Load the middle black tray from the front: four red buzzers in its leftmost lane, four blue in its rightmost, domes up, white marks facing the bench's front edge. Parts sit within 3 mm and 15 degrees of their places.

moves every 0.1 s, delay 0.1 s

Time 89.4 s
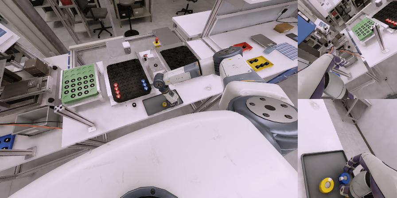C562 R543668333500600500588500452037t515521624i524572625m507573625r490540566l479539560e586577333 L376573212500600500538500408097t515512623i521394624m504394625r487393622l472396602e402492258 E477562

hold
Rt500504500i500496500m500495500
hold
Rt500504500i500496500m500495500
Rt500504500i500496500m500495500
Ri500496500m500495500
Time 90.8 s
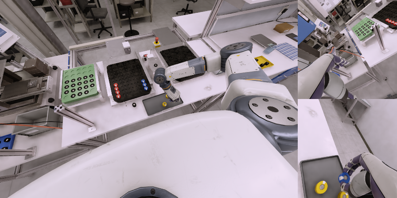C562 R543656333500600500588500452022t515528624i523566625m506565625r490540563l479539557e589572333 L376573212500600500538500408097t515512623i521394624m504394625r487393622l472396602e402492258 E477562

Rr500500497
R500500500r500500497l500500498
R499499501500502500500
R495497505500509500500t501519494r500501497l500500498
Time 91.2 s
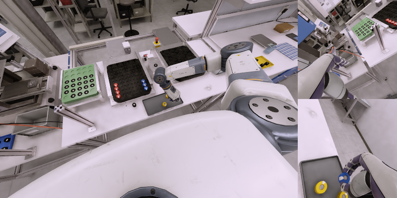C562 R543656333500600500588500452022t515528624i524565625m506565625r490540560l479540554e589572333 L376573212500600500538500408097t515512623i521394624m504394625r487393622l472396602e402492257 E477562

R489496510500517500500
R482495517500527500500
R477495521500535500500r500501499l500501499
R473495524500540500500
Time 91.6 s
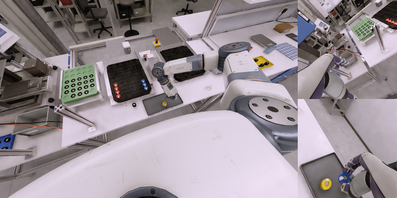C562 R538655338500600500570500429022t515528624i524565625m506565625r490541557l479540552e587572334 L376573212500600500538500408097t515512623i521394624m504394625r487393622l472396602e402492258 E477562

R472496525500542500500
R472496526500543501500r499501499l500501499
R472496526500543501500
R472497526501543501500e494501502
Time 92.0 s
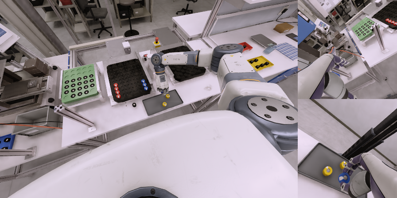C562 R527653348500600500519499402022t515528624i524565625m506565625r490542557l478541551e583575336 L376573212500600500538500408097t515512623i521394624m504394625r487393622l472396602e402492257 E477562

R472497526501544500500
R472497526501544500500
R472498526500544501500
R472498526501543501500
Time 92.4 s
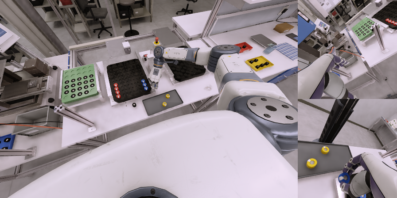C562 R515652359501600499458500409022t515528624i524565625m506565625r490542556l478542551e580576336 L376573212500600500538500408097t515512623i521394624m504394625r487393622l472396602e402492257 E477562

R472498526501543500500
R472499525501544500500
R472499525501544501500
R472499526501544501500
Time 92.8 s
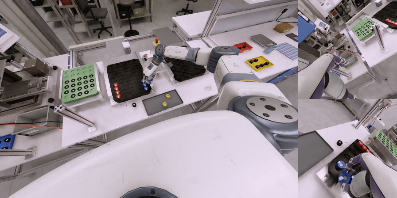C562 R504651370501600499413500451022t515528624i524565625m506565625r490542556l478542551e580577336 L376573212500600500538500408097t515512623i521394624m504394625r487393622l472396602e402492257 E477562

R473500525501542500500
R475501523502539500500
R477502521502535500500
R482503515502527501500
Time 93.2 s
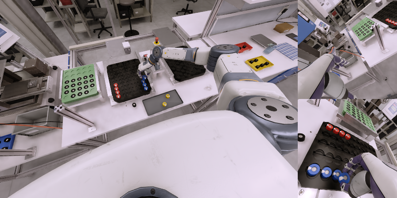C562 R493651380501600499400501506022t515528624i524565625m506565625r490542556l478542551e579575337 L376573212500600500538500408097t515512623i521394624m504394625r487393622l472396602e402492257 E477562

R487505510501518501500
R493504505501509500500
R498502502501503500500
hold
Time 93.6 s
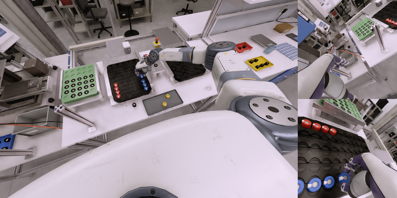C562 R489653384500600499404500529022t515528624i524565625m506565625r490542556l478542551e576574338 L376573212500600500538500408097t515512623i521394624m504394625r487393622l472396602e402492257 E477562

hold
Rt500518494r500501499
R500503500500499500500
R500510500500497500500
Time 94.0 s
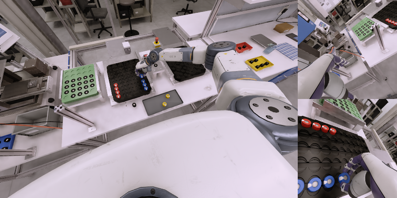C562 R489653384500600500404500529022t515528624i524565625m506565625r490543556l478542551e576574338 L376573212500600500538500408097t515512623i521394624m504394625r487393622l472396602e402492258 E477562

R500514500500496500500
R500513500
R500509500
R500507500
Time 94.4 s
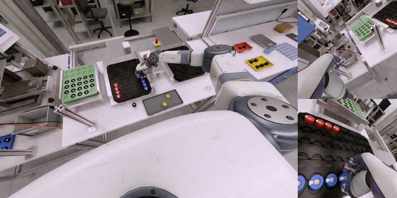C562 R489658384500600500403500525022t514528624i524565625m506565625r490543556l478542551e574577338 L376573212500600500538500408097t515512623i521394624m504394625r487393622l472396602e402492257 E477562

R500505500
hold
Rt502518495
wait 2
Rt501509498i499495499m500495498
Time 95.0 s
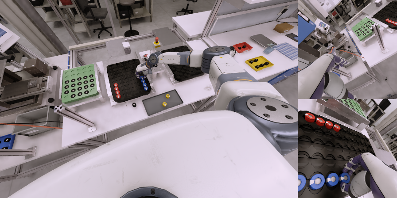C562 R489659384500600500403500525022t514528624i524565625m506565625r490543556l478542551e574578337 L376573212500600500538500408097t515512623i521394624m504394625r487393622l472396602e402492258 E477562

Rt499500500i500500501m500499500
Rt500498500i500502500m500502500
Rt500496500i500504500m500504500
Rt500495500i500507500m500507500r500499502l500499501
Rt501494500i500507500m500507500r501496503l501497503
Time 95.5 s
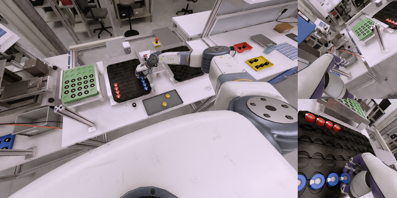C562 R489659384500600500403500525028t514525624i524567625m506568625r490543556l478542551e574578338 L376573212500600500538500408097t515512623i521394624m504394625r487393622l472396602e402492258 E477562

Ri500507500m500504500r500499505l501498505
Rt501496500r500499504
R500496500t501498500i500503500r500500507l500500503
R500488500t501498501r500501504l500501503
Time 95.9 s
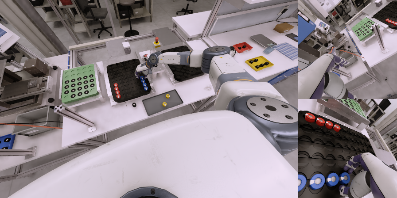C562 R489659384500600500403500525039t515519624i524574625m506573625r490541561l479539555e574578337 L376573212500600500538500408097t515512623i521394624m504394625r487393622l472396602e402492258 E477562

R502476499t501503500m500499500r500500504l500500504e509482503
R507464497t500508499i499497499m500497499r500500501l501500502
R516454493t500503500i500499500m500499500r500499501l501499502
R523448489t500506499i500497500m500497499r500500499l500500499
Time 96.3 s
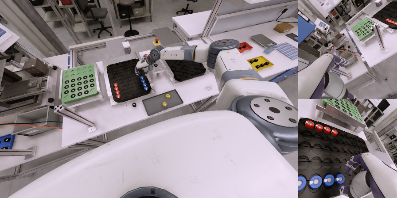C562 R491648383500600500403500525034t515523624i523574625m506571625r490541565l479539559e578572338 L376573212500600500538500408097t515512623i521394624m504394625r487393622l472396602e402492257 E477562

R527448487t500497501i500499501m500502501r500500501l500500501
R527452487
R523461489
R516472493
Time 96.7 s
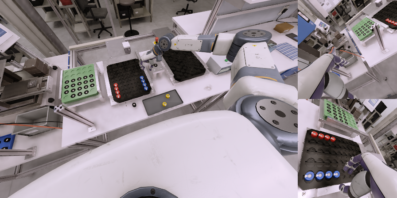C562 R501628378500600501403499525036t515522624i523572626m506572625r490541566l479539560e592561334 L376573212500600500538500408097t515512623i521394624m504394625r487393622l472396602e402492258 E477562

R510483496
R504493498
hold
hold
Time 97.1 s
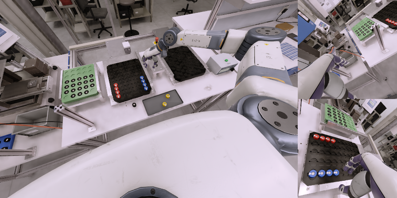C562 R505622376500600500403500525036t515521625i523572626m506573626r490541566l479539560e598558331 L376573212500600500538500408097t515512623i521394624m504394625r487393622l472396602e402492257 E477562

hold
hold
hold
hold
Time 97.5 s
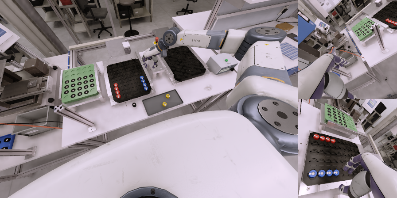C562 R505622376500600500403500525036t515521625i523572626m506573626r490541566l479539560e597558331 L376573212500600500538500408097t515512623i521394624m504394625r487393622l472396602e402492258 E477562

hold
hold
hold
hold
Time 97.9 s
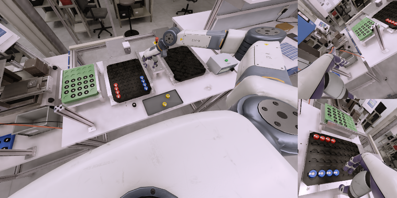C562 R505622376500600500403500525036t515521625i523572626m506573626r490541566l479539560e597558331 L376573212500600500538500408097t515512623i521394624m504394625r487393622l472396602e402492258 E477562

done
